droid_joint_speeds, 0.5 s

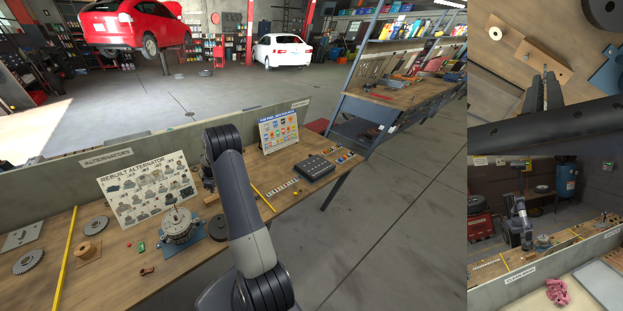R joints 7 53 78 -1 49 -58, 562 -68 113, 0 -1 -100, -78 63 0, 8. Torso joints 584. Base. Camera 16 110 821, 67 -39 -63, -50 -87 0

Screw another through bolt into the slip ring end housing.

[0.00, -0.08, 0.00, 0.00, 0.08, 0.00, 1.00, 0.000, 0.000, 0.000, 0.000]
